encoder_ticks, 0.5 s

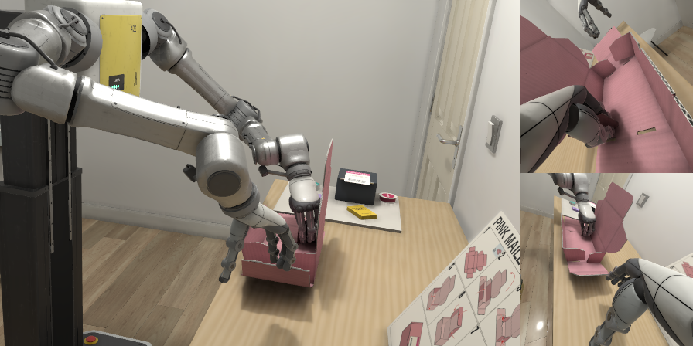R joints 44 82 -57 102 109 -45 -32, 581 -415 122, -9 4 -100, 62 79 -2, 104, tips 9 -10 133, 25 113 134, 6 113 135, -11 113 131. L joints 41 29 -60 98 38 -49 0, 629 -15 20, 22 -1 -97, -37 92 -10, 0, tips 18 -45 133, 24 -58 136, 7 -58 135, -11 -57 131. Torso joints 814. Base. Camera 753 -1254 559, -19 94 -30, 97 23 9
2552,2980,1395,3206,3291,1534,1679,104,9,-10,133,25,113,134,6,113,135,-11,113,131,2520,2374,1360,3165,2481,1493,2052,0,18,-45,133,24,-58,136,7,-58,135,-11,-57,131,814,0,0,2048

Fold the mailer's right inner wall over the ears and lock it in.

2507,3016,1324,3324,2958,1705,2155,104,9,-9,133,25,113,134,7,112,135,-11,113,131,2517,2369,1354,3147,2483,1497,2046,0,20,-66,124,23,-44,129,6,-51,131,-11,-54,130,813,0,0,2048
